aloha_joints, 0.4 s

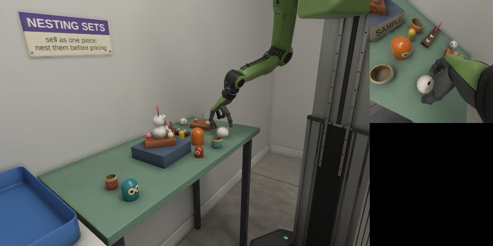R joints -33 27 111 -70 75, 238 -330 59, -13 20 -97, 50 -83 -24, 73, tips 15 3 125, 24 90 125, 6 90 125, -10 40 66. Torso joints 944. Base. Camera 732 515 376, -33 -90 -29, -93 36 -5
[-0.568, 0.469, 1.937, -1.219, 1.312, 0.76, 0.015, 0.003, 0.125, 0.024, 0.090, 0.125, 0.006, 0.090, 0.125, -0.010, 0.040, 0.066, 0.944, 0.000, 0.000, 0.000]

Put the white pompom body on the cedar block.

[-0.541, 0.435, 1.830, -1.127, 1.279, 0.75, 0.015, 0.003, 0.125, 0.024, 0.090, 0.126, 0.006, 0.090, 0.125, -0.010, 0.040, 0.066, 0.944, 0.000, 0.000, 0.000]
